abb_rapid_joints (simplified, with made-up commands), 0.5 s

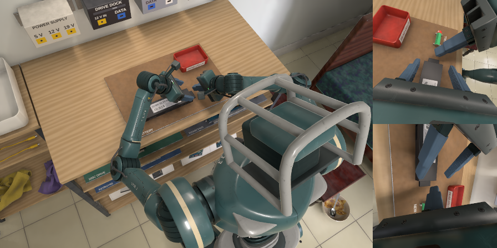R joints 60 37 -61 127 -139 87 -37, 469 -77 870, 62 25 -74, 69 28 67, 0. L joints 50 14 -38 95 -106 88 -33, 476 -32 869, 0 -70 -71, -100 -1 0, 72. Torso joints 267. Base. Camera -32 296 1751, 38 -26 -89, -48 -88 6
T_ROB_R: MoveAbsJ [59.7,37.2,-61.0,127.1,-139.3,87.4,-36.9], v10, fine, tool0;
T_ROB_R: g_MoveTo 0.0;
T_ROB_L: MoveAbsJ [50.1,14.5,-37.7,95.3,-105.9,88.2,-33.1], v10, fine, tool0;
T_ROB_L: g_MoveTo 72.0;
Set_torso [266.7];
Set_base [0.0,0.0,0.0];

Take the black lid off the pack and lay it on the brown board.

T_ROB_R: MoveAbsJ [58.1,37.2,-62.3,125.7,-141.6,85.1,-37.3], v20, fine, tool0;
T_ROB_R: g_MoveTo 1.0;
T_ROB_L: MoveAbsJ [49.1,14.4,-38.6,94.2,-106.3,87.1,-35.0], v10, fine, tool0;
Set_base [-0.1,0.0,0.0];
